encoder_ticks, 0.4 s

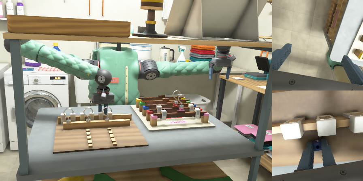R joints 124 47 -122 125 105 -73 62, 616 -181 24, 0 0 -100, 13 -99 0, 17. L joints 145 88 -116 119 106 -114 34, 516 565 208, 0 0 -100, 0 -100 0, 110. Torso joints 483. Base. Camera 1830 -345 500, -93 26 -26, 26 97 5
3456,2587,660,3473,3243,1222,2753,17,3698,3050,728,3397,3254,749,2429,110,483,0,0,2048

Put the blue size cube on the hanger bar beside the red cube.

3469,2585,660,3470,3257,1216,2748,0,3697,3051,728,3398,3254,749,2429,110,484,0,0,2048
